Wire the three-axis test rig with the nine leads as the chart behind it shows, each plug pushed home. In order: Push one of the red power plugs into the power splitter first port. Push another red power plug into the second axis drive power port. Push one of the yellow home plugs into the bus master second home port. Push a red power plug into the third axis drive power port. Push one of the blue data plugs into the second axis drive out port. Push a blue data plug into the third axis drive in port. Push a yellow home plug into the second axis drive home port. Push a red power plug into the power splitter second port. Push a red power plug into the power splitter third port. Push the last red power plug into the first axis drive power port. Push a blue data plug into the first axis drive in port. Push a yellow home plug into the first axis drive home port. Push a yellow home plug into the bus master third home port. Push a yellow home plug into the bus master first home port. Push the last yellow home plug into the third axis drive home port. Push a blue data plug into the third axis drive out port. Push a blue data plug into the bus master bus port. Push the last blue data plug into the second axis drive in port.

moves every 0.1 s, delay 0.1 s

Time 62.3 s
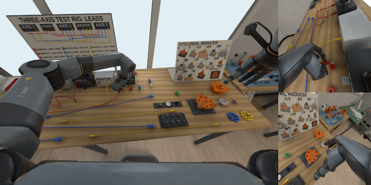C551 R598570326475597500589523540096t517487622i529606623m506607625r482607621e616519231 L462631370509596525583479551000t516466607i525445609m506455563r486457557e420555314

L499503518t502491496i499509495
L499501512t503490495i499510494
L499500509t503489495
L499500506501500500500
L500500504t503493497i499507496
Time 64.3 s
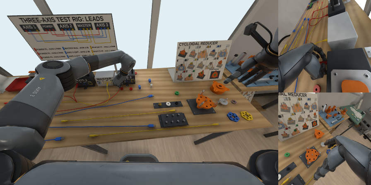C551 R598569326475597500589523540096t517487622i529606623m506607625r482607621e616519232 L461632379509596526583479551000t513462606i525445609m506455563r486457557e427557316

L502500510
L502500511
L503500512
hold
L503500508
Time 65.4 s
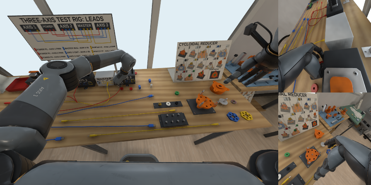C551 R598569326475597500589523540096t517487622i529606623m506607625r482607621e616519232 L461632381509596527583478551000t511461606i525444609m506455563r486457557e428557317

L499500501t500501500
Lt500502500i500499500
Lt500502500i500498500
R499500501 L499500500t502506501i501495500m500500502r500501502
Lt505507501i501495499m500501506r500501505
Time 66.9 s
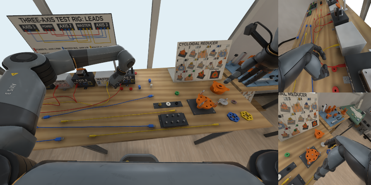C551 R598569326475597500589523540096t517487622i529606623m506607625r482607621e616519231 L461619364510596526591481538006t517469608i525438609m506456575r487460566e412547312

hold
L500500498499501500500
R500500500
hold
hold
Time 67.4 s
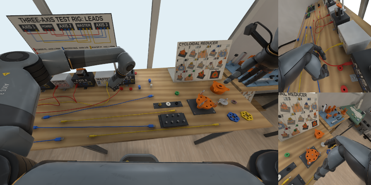C551 R598569326475597500589523540096t517487622i529606623m506607625r482607621e616519231 L461619361510596524592481535006t517469608i525438609m506456575r487460567e411546311

Lt500503504i500495506m500500504
Lt499515513i501482515m500495522
Lt499531516i503466516m500473543
Lt500536510i503465508m500448544
Lt501530502i502474499m500444528
Lm500462507
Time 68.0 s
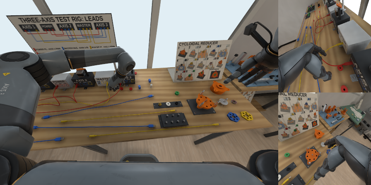C551 R598569326475597500589523540096t517487622i529606623m506607625r482607621e616519231 L461619361510596524592481535072t517501624i528402626m506422622r487460567e411546311

Lm500481500
hold
hold
L505500499500504501500t499488502i499510502m500509500
L511500499500510502500t499482502i498516502m500512500
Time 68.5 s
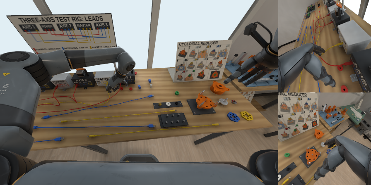C551 R598569326475597500589523540096t517487622i529606623m506607625r482607621e616519231 L461619361510596524592481534096t517512622i529394623m506393625r487460567e412546311

L517500498499515503500i499515501m500512500
L522500497499519504500t500488500i499511500m500511500
L527501497499524505500t500489500i499510500m500512500
L529501496499526505500t500486500i499511500m500512500
L530501496500527505500t500487500i499511500m500512500
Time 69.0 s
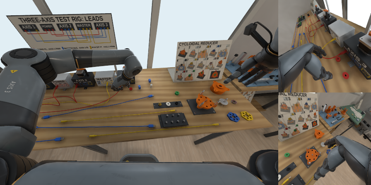C551 R598569326475597500589523540096t517487622i529606623m506607625r482607621e616519231 L472619359511598519599489501059t517490624i527415625m506413625r487460567e419544314

L529501496500527505500t500490500i499511500m500512500
L530501496499526505500t500491500i499511500m500512500
L530501496499526505500t500498500i499506500m500505500
L530501496499527505500t500497500i500505500m500505500
L529501496499527505500t501497499i500504499m500502499
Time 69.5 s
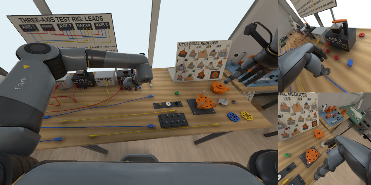C551 R598570326475597500589523540096t517487622i529606623m506607625r482607621e616519231 L488620357509599512588498453031t517477624i526430625m506428625r487460567e429542316

L530501496499527504500t501488497i499507498m500507498r500500498
L530501496499527504500t500498500i500501500m500501500r500500499
L530501496500527505500t500493498i500503499m500503499r500500498
L529501496500526505500t500505501i500497501m500499501r500500501
L525501496499522504500t500504501
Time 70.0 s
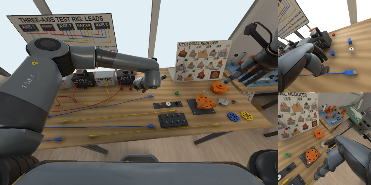C551 R598569326475597500589523540096t517487622i529606623m506607625r482607621e616519231 L505621354504600508554504416019t517470622i525435624m506433624r487460565e436539317

L520500498499517503500
L513500499500511501500
L507500499500507500500i500499500
L503500499
L501500500500501500500
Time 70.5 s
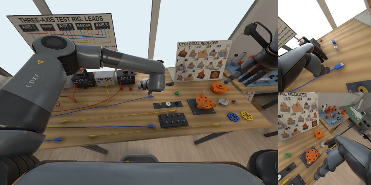C551 R598570326475597500589523540096t517487622i529606623m506607625r482607621e616519231 L512621353501600506532505405026t517475624i525432625m506432624r487460567e439538317

hold
hold
hold
L503507501
L506515501
L508521502
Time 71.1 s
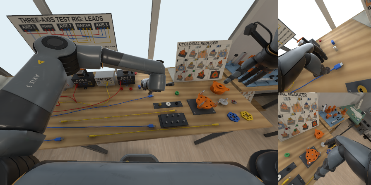C551 R598569326475597500589523540096t517487622i529606623m506607625r482607621e616519231 L514623354501600506532505405026t517475624i525432625m506432624r487460567e441541318

L510524503
L509526502
L506525501
L503517501
L501509500
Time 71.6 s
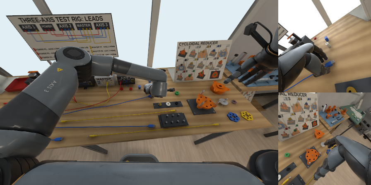C551 R598570326475597500589523540096t517487622i529606623m506607625r482607621e616519231 L518636355501600506532505405026t517475624i525432625m506432624r487460567e447548318

hold
hold
hold
L499502500t501497500i500503500m500503500
L497502500t501495500i500505500m500505500
Lt500495500i500505500
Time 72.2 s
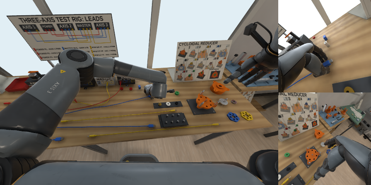C551 R598570326475597500589523540096t517487622i529606623m506607625r482607621e616519231 L518636355502600506532505405024t517474624i525433625m506433624r487460567e447548318

L498502501501499501500t500494500i499505500m500505500
L498503501t499494500i499505500m500505500
Lt500494500i499505500m500505500
L498504501t500492499i499506500m500505500
Lt500496499i499506500m500501500
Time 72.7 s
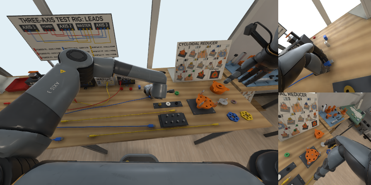C551 R598569326475597500589523540096t517487622i529606623m506607625r482607621e616519232 L518636355502600506532505406014t517471625i525441625m506440625r487460567e447548318

Lt500491498i500503499m500502499
Lt501481495i499507497m500506497r500500498
Lt502471490i499511495m500511495r500500497
L498504502t503469488i499512495m500512494
Lt503469488i499513495m500512494r500500497
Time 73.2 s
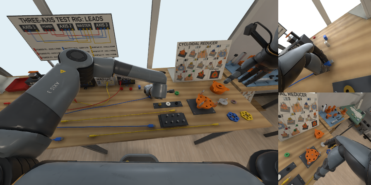C551 R598569326475597500589523540096t517487622i529606623m506607625r482607621e616519232 L518636355502600506532505406011t517469624i524442625m506442624r487460564e447548318

L498501502t504469487i499514494r500500497
L498496502m500513494
L498487501r500500497
L498476500
L493463499500498500500
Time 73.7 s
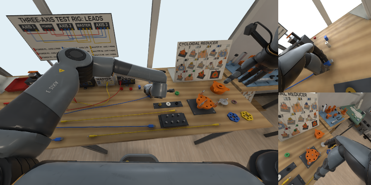C551 R598570326475597500589523540096t517487622i529606623m506607625r482607621e616519231 L517633355501600506533505406010t517468624i525442625m506441625r487460560e445545318

L486454498500495500500t504471488m500514493r500499497
L474451498500491500500
L463451498499487500500
L454454497499484500500
L449460496500483501500r500499499
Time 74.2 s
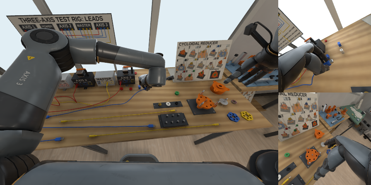C551 R598570326475597500589523540096t517487622i529606623m506607625r482607621e616519231 L504608354501600507547505412010t517468624i525442625m506441625r487459557e431530315

L444469495500481501500
L439478495499479501500
L436487495499478501500
L434493495499478501500
L433496495499477501500
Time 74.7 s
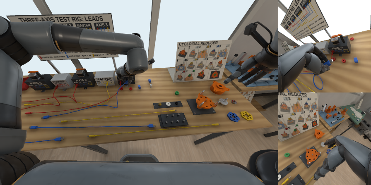C551 R598569326475597500589523540096t517487622i529606623m506607625r482607621e616519231 L473596351498600506575506434010t517468624i525442625m506441625r486458556e410524306

L433496495500477501500
L434496495500478501500
L434496495500478500500
L434500495499478500500
L436507495499478501500
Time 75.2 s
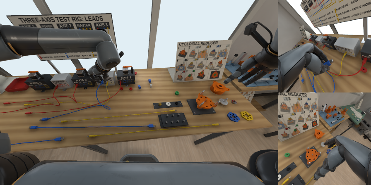C551 R598569326475597500589523540096t517487622i529606623m506607625r482607621e616519231 L438593349496600505595505469010t517468624i525442625m506441625r486458556e391525291

L440519496500479501500
L445532496500481501500e486509486
L452542497500484501500
L458546498500486501500
L466542498500488501500i499516493
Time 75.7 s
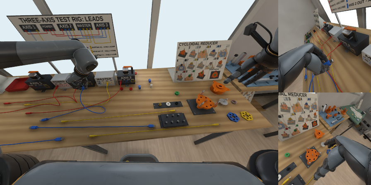C551 R598570326475597500589523540096t517487622i529606623m506607625r482607621e616519231 L408609347494600503600506504010t517468624i525442625m506441625r486458556e384531284

L473533498500491500500
L482522498500494500500
L490513499i499515494
L496505500501499500500
hold
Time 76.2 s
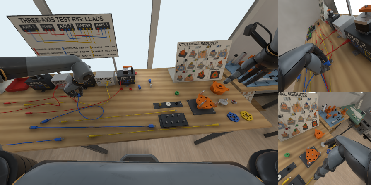C551 R598570326475597500589523540096t517487622i529606623m506607625r482607621e616519231 L398623347494600502599506516010t517468624i525442625m506441625r486458556e383535285

hold
hold
L500500500
hold
hold
